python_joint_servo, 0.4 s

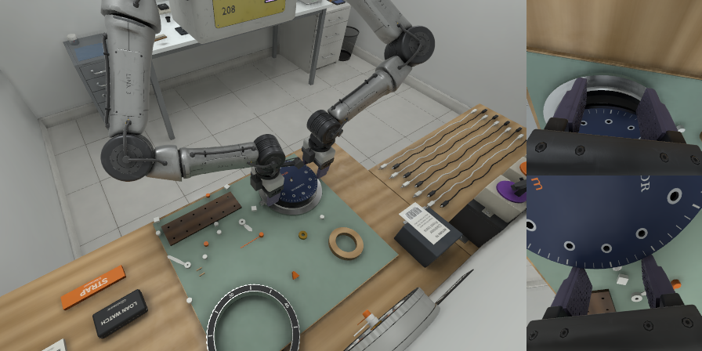R joints 31 32 -79 107 36 -84 -17, 325 -105 64, 0 -1 -100, 100 0 0, 60. L joints 55 27 -111 106 47 -68 3, 325 90 63, 0 1 -100, 100 -1 0, 60. Torso joints 568. Base. Camera 736 -409 756, -52 37 -77, 56 83 2
right.servo_j([0.534, 0.553, -1.378, 1.864, 0.631, -1.461, -0.294])
right.gripper.move(0.060)
left.servo_j([0.967, 0.480, -1.937, 1.845, 0.818, -1.188, 0.052])
left.gripper.move(0.060)
torso.move(0.568)
base.move(0.000, 0.000, 0.000)

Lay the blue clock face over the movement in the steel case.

right.servo_j([0.521, 0.543, -1.383, 1.829, 0.618, -1.426, -0.302])
left.servo_j([0.946, 0.467, -1.939, 1.810, 0.805, -1.162, 0.045])
